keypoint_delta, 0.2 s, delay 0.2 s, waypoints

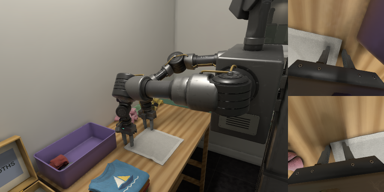R 4 648 1066, 6 100 -4, 82 -7 -57, 39. L -115 644 899, 6 100 -4, -82 7 57, 39. Base. Camera 662, -2 37 93, 100 4 0

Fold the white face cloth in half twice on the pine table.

R500502501495500502503499497 L499506500501499500501499500 B500500500
